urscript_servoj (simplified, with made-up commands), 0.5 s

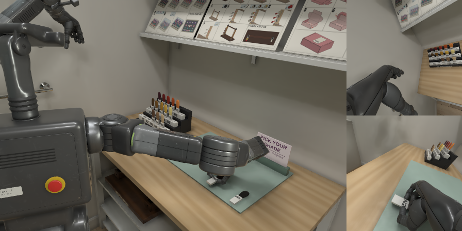R joints 93 133 -109 80 138 -81 -80, 51 -609 21, -10 33 -94, 93 35 2, 10, tips 18 29 107, 18 64 108, 7 43 67, -10 40 59, -21 40 53. L joints 136 -9 -69 39 89 -90 25, 509 -123 509, 7 -4 -100, -86 50 -8, 96, tips 15 12 123, 21 -106 124, 4 -106 125, -13 -107 122, -28 -104 102. Torso joints 223. Base. Camera -660 -179 650, 87 -30 -39, -31 -95 3
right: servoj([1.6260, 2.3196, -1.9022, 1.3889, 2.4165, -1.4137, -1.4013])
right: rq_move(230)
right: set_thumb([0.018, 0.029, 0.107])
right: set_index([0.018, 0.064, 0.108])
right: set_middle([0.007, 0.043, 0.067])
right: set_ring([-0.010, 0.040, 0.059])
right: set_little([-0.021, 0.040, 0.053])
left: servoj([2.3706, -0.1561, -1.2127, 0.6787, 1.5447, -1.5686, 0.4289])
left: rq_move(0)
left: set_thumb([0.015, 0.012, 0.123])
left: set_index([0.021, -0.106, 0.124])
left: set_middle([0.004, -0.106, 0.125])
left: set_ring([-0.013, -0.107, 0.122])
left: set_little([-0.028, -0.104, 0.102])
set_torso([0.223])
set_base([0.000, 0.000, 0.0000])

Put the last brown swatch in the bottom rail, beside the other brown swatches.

right: servoj([1.6106, 2.3251, -1.8727, 1.3967, 2.4202, -1.4280, -1.3876])
right: rq_move(255)
right: set_thumb([0.018, 0.035, 0.104])
right: set_index([0.019, 0.057, 0.105])
right: set_middle([0.007, 0.044, 0.063])
right: set_ring([-0.010, 0.041, 0.057])
right: set_little([-0.021, 0.040, 0.052])
set_base([0.000, 0.000, 0.0002])
